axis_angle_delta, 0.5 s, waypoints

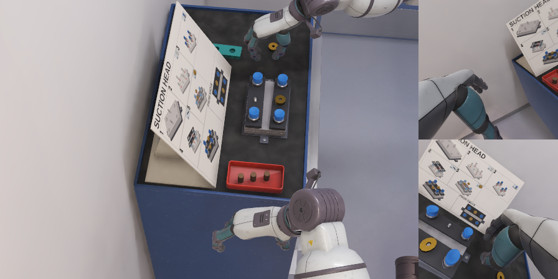R 668 -498 1065, 3 -1 -100, 100 -3 3, 30, tips 22 33 153, 34 84 154, 9 83 154. L 683 123 1140, 0 0 -100, -100 0 0, 119, tips 22 14 152, 30 -130 154, 6 -130 154. Base. Camera 708 730 2489, 6 -54 -84, -100 -8 -2

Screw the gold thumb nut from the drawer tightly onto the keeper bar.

right position: -2.2 -10.3 -5.0; rotation: 0.15 0.75 -0.64 0.7; gripper: 3.2; thumb: 0.0 0.0 0.0; index: 0.0 0.1 0.0; middle: 0.0 0.0 0.0
left position: 0.0 0.0 0.0
base: 0.0 0.0 0.0
